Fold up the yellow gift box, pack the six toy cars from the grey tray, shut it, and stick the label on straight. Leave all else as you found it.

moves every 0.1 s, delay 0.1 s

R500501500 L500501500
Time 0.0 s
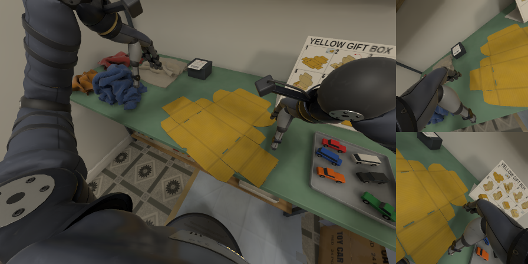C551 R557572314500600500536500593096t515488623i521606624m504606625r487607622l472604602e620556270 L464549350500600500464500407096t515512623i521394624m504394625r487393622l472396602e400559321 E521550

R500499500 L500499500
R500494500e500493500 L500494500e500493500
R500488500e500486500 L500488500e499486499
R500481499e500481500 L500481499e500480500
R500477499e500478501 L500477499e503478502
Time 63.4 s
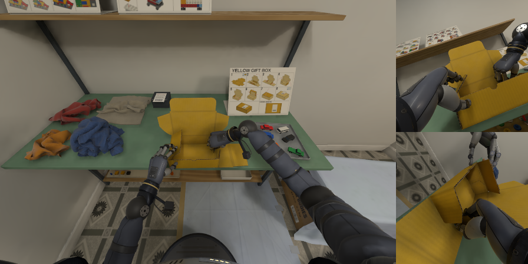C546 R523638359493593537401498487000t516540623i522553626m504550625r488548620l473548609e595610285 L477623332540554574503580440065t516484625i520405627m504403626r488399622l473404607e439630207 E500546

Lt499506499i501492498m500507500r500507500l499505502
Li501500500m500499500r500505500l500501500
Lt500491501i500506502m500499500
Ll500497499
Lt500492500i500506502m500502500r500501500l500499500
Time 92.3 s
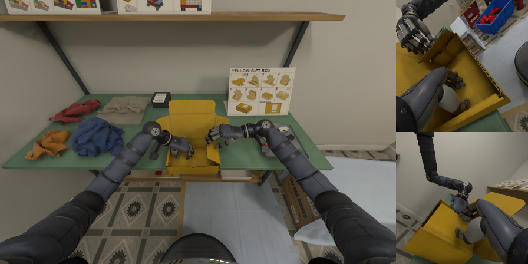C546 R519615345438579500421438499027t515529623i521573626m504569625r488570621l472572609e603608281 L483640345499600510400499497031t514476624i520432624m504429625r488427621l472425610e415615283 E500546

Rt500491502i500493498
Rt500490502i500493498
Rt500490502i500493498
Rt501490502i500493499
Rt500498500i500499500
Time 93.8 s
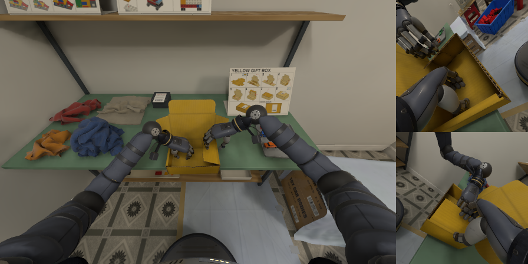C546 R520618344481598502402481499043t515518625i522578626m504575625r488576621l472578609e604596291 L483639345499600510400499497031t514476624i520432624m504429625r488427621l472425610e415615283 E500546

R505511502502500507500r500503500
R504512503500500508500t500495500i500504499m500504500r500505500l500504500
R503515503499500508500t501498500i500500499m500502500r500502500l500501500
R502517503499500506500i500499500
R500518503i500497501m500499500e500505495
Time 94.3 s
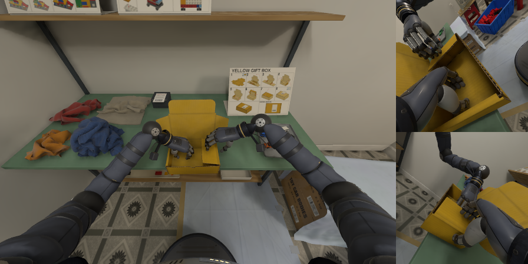C546 R522623344468595505405468498056t515513625i521585625m504582625r488582621l472584610e606601285 L483639345499600510400499497031t514476624i520432624m504429625r488427621l472425610e415615283 E500546

R497517503500500500500t500504500e499503499
R495516503500500498500t500510499i500495500m500497500r500497500l500497500
R495513503500500494500t500509499r500496500l500496500
R496509503500500491500t500505499i500498500m500499500
R498507502499501490500t500504500i500497500m500496500r500495500l500496500
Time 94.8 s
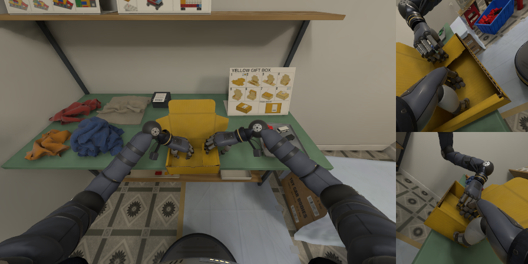C546 R521629344469595505405470497045t515520624i521580625m504580625r488579621l472581610e605603284 L483639345499600510400499497031t514477624i520432624m504429625r488427621l472425610e414615283 E500546

R499508502499501490500i500497500
R500508502500500491500t500504500i500496500l500497500
R500508503500500492500t500504500i500496500m500496500r500497500l500497500
R501509503500500493500t500504499r500497500l500497500
R501508502499500494500t500504499i500496500m500497500r500497500l500497500
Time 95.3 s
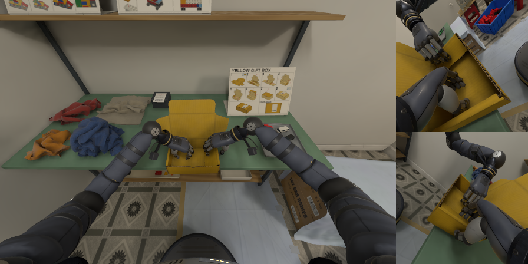C546 R522632344486599506401486498037t515524624i521576625m504576625r488573621l472575610e604599289 L483639345499600510400499497031t514476624i520432624m504429625r488427621l472425610e414615283 E500546

R501508502499501495500t500504499m500497500r500497500l500497500
R501508502500501495500i500497500r500499500
R501507502500500495500i500497500m500498500l500498500
R502506502499500496500t500502500m500498500r500499500l500498500
R502505503499500496500t500503500m500498500
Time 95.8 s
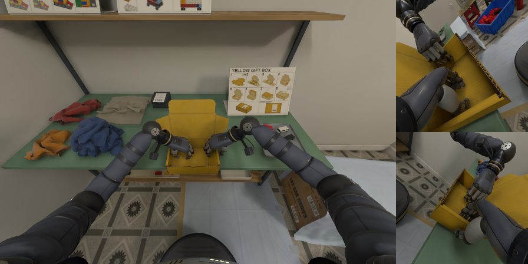C546 R522633344494600506400494499030t515528623i521573625m504573625r488571621l472572610e603599290 L483639345499600510400499497031t514476624i520432624m504429625r488427621l472425610e415615283 E500546

R502504503499500497500i500498500m500498500l500498500
R501502502500500498500t500502500i500497500m500498500
R501500502500500498500t500502500m500497500l500498500
Ri500497499
R500501503t500502500i500496499m500496499l500498500
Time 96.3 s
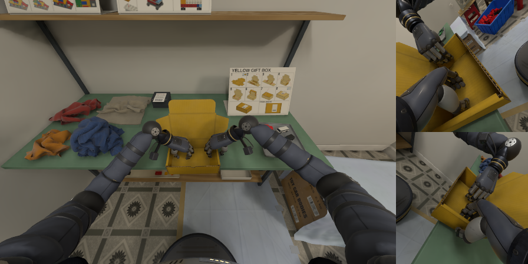C546 R523633344499600506400499499026t515531623i521572626m504572625r488570621l472569610e603598291 L483639345499600510400499497031t514476624i520432624m504429625r488427621l472425610e415615283 E500546

R501499503t500502500i500496499
R503497503t500503499i500495499m500496499
R503497503t500504499m500496499r500499500
Rt500504499i499495499
R501504503t500504499i499495499m500496499l500499500
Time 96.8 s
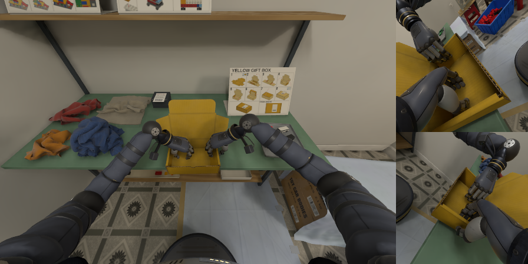C546 R524632344500600506400500499021t516534623i521570625m504570625r488570621l472567610e604597291 L483639345499600510400499497031t514476624i520432624m504429625r488427621l472425610e415615283 E500546

R501507503t500504499i500494499m501495499r500499500
R501507503t501505499i500494499
Rt501506498i500494499r500499500
Rt501507498i500493499m500495499r500498500l500499500
Rt501509497i500492499
Rt501510497m500494499
R502505502499500504500t501511497i499491498r500498499
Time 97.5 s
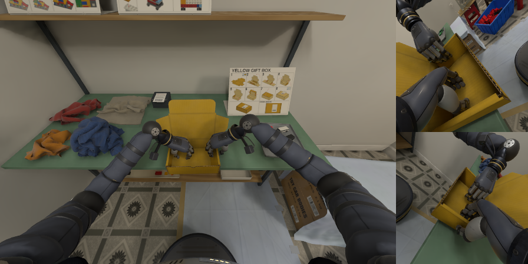C546 R524632344499600506400499499017t516536622i521568625m504568625r488568622l472566610e604597291 L483639345499600510400499497031t514476624i520432624m504429625r488427621l472425610e415615283 E500546

R504504502499500510500t501512496
R505503503499500513500t501514495i499489497m500493498l500498500
R505502503500501514500t502515495i500488497m500492498
R503501503500501509500t502515494m500491497l501497499
Rt502515494i500487496r500497500 L496517500
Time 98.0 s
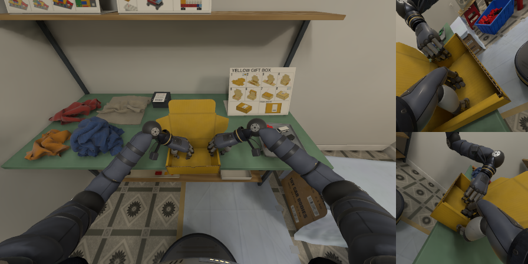C546 R525632344481598506402481499015t515538622i521568625m504568626r488568621l472566610e607600286 L483639345499600510400500497031t514476624i520432624m504429625r488427621l472425610e415615283 E500546

Rt502516494i499486496m500490497 L496499497
Rt502517493i499485496m500489496r500497499l500497500 L496478492499499503500
R500502502500501496500t502519492r500496499l500498500 L501459489501497500500t500502500m500499500
R498503499500500490500t502520491i500484495m501490496 L506452486502494498500
R497504499500500486500t502521491r500498500l500498500 L512466485502487495500
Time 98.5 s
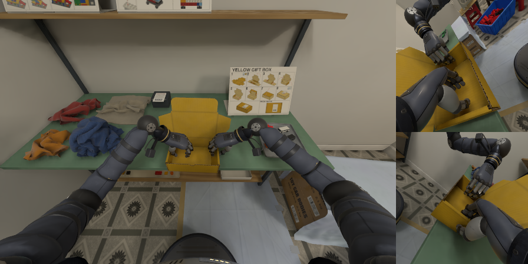C546 R525632344484599505401484499014t516538622i521567626m503567626r488566621l473564609e607600284 L483627340498600510400499494035t515478624i520428626m504428625r488427621l472425610e413613283 E500546

R497506500500500486500t502522490i499483494 L518482486503480491500e506515484
R499506500500500491500t501524489 L521493486503476489500
Rt501526488r500499500 L522495486504475489500
Rt502527487i500484495r500497499l500501500 L523495487504476489500
Rt502528486i500483495 L523495487504476489500
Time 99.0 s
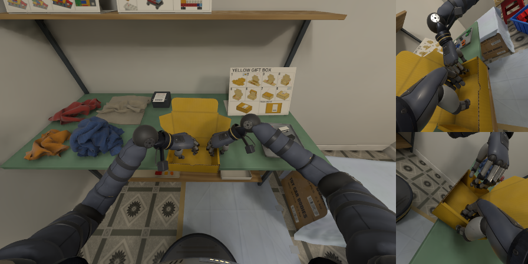C546 R525632344499600506400499499014t516537623i520566625m504565625r487564621l473562609e604597290 L494618332511598519414519453036t515479624i521428626m504428625r488427621l472425610e418622274 E500546

Rt502529485 L523496486504476489500
L525497486504476489500
L533502488504478490500e533517477
L542507489504481492500e527509490
L546514491503485494500e521503500
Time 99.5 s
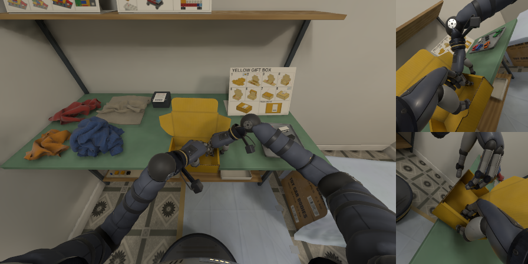C546 R525632344499600506400499499014t516537623i521566625m504566625r487564621l473563609e604597290 L511617326519593532444537425036t515479624i521428626m504428625r488427621l472425610e433631262 E500546

L543518493502488495500e524503497
L527514496502493497500
L510507498
hold
hold
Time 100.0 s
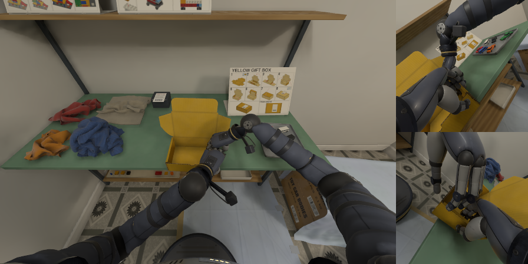C546 R525632344499600506400499499014t516537623i521566625m504566625r487564621l473563609e604597290 L523621324520591536455541421036t515479624i521428626m504428625r488427621l472425610e440632261 E500546

hold
L500501501
L500501500
Rt501528486i500482494l500499500
L501501500
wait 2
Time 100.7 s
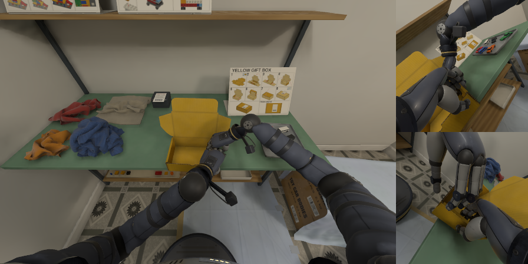C546 R525632344499600506400499499014t516537623i521566625m504566625r487564621l473562609e604597290 L523621323520591536455541421036t515479624i521428626m504428625r488427621l472425610e441632260 E500546

R502505500500500507500
R504503501500500514500
R505502501500500517500
R505501500501500516500
R503500500501500510500
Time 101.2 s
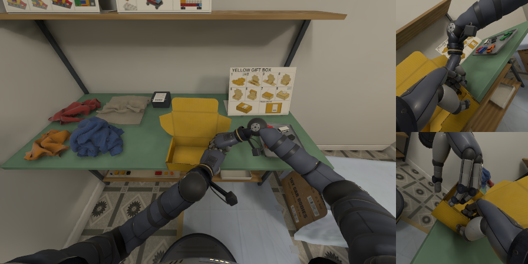C546 R526632344477597506403477499012t517539622i522567625m504566625r487565621l473562609e608601283 L523621323520591536455541421036t515479624i521428626m504428625r488427621l472425610e441632260 E500546

Rt499525487m500490496r501496499 L499501499
hold
hold
hold
Rt499523489i499481493l501499499
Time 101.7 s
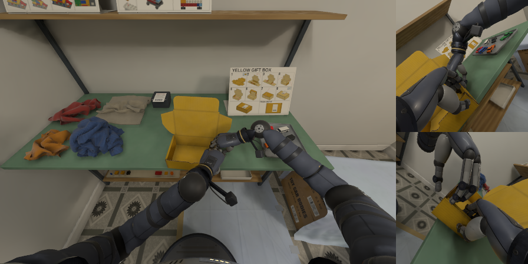C546 R526632344475596507403475499010t517541621i522566625m503565625r488564621l472563609e608601282 L523621323520591536455541421036t515479624i521428626m504428625r488427621l472425610e441632260 E500546

hold
hold
R500501499
R500500497
hold
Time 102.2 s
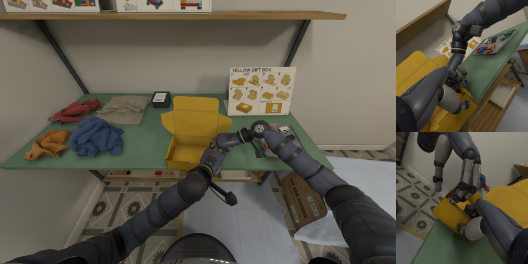C546 R526632344475596507403475499008t517541621i522565625m503564625r488563621l473562609e608601282 L523621323520591536455541421036t515479624i521428626m504428625r488427621l472425610e440632260 E500546

hold
Rt498522489i499483494r500497499l501498500
hold
hold
R500502500t498516493i499487496m501494498
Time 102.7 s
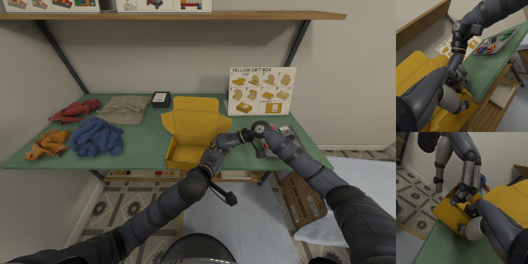C546 R526632343475596507403475499008t516541621i521565625m503564625r488563621l473562609e608601282 L523621323520591536455541421036t515479624i521428626m504428625r488427621l472425610e440632260 E500546

R499504500500500499500t499506498i500496499m500498499r500499500l500499500
R495506501500502492500t500499500i500501500m500501500r500501500l500501500
R492508502499504485500t500498500i500502500m500502500r500503500l500503500
R492514502498504483500t500497500i500503500m500503500r500504500
R495517501498504484500t499498501i500499500m501499500r500498501l500501500e491493515
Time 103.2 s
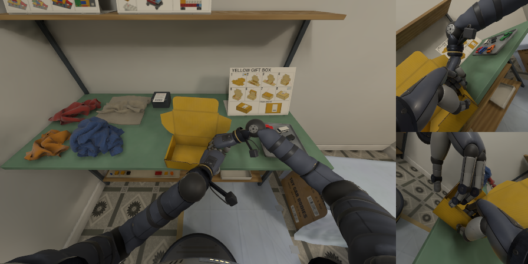C546 R524635344492599506400492503014t516538622i521567625m503566625r488565621l473564609e605599287 L523621323520591536455541421036t515479624i521428626m504428625r488427621l472425610e440632260 E500546

R499512500499502490500t501512497i500491498m501495499
Rt502525489i499484495m501491497
Rt503529486i499483495m500490497r500495499
Rr500494498
Rt503522489i500485495m500492497l500499500
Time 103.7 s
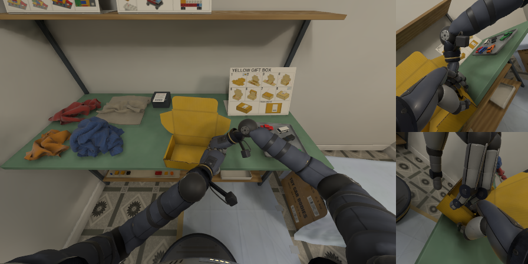C546 R524638344501600505400500505004t516544620i521563624m504562624r487561621l473564609e604598289 L523621323520591536455541421036t515479624i521428626m504428625r488427621l472425610e440632260 E500546

Rt503522489i500484495m500491497l500498500
Rt503523488i499484494 L500501500
Rt503524488i499483494l500498500
Rt502522490i499485495m501492497 L499502501499501500500
Rt501514494i500490497m501494498r500498500 L493507502499508500500
Rt501509497i499492498m501495499r500499500 L487512503499514499500
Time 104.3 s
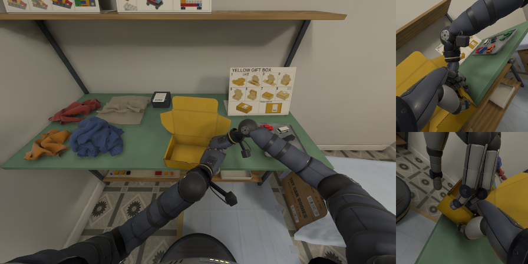C546 R524638344500600505400500505004t516544621i521563625m504562625r487561621l473561609e604598289 L523621323520591535455541421036t515479624i521428626m504428625r488427621l472425610e440632260 E500546

R500502500t500505498i499494499m500496499 L488513503500511499500
Rt500503499i500495499 L494512502
Rt500502499i500496499m500497499 L498514502m500501501
Rt500501500i500497499 L499518502
Rt499500500m500498499 L498521503m500503502
